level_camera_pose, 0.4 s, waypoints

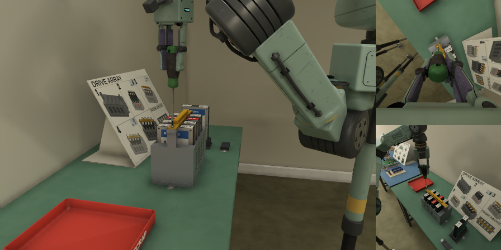R -35 54 769, -1 100 2, -74 -2 67, 31. Base. Camera 385, 0 27 96, 100 -1 0
R491513442499600502426498567031 B500500500

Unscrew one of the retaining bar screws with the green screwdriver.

R491512442499600502435498576001
